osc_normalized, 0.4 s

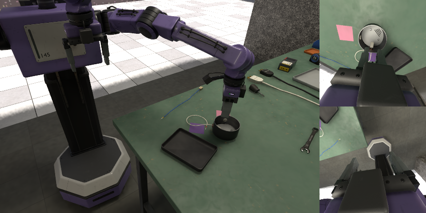R 419 69 299, 0 0 -100, 0 -100 0, 94. L 633 486 106, 0 0 -100, 73 -69 0, 25. Camera 1055 -16 576, -71 38 -60, 46 89 1

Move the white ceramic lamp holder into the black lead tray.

[0.000, 0.000, 0.000, 0.000, 0.000, 0.000, -1.00, -0.002, 0.009, -0.251, 0.000, 0.000, 0.000, 0.47]
